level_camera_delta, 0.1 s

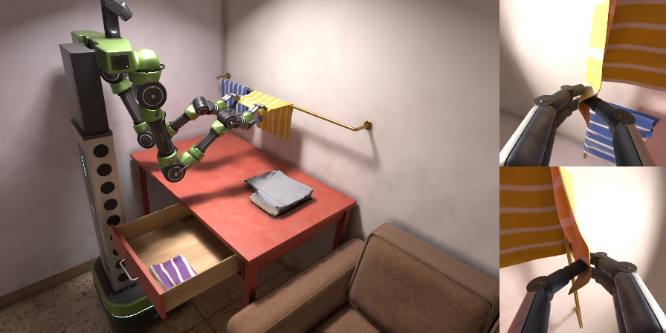R 94 569 1681, 73 -32 60, -25 -95 -21, 0, tips 0 -4 141, 12 5 144, -12 5 144. L -49 568 1855, 73 -32 60, 25 95 20, 0, tips 0 7 147, 12 -5 148, -12 -5 148. Base. Camera 1747, 2 47 88, 100 -4 0

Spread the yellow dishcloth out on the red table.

R496465496500500500500t500513493i500489495m500488494 L496465496500500500500t500473483i500521489m500522489 B500500500
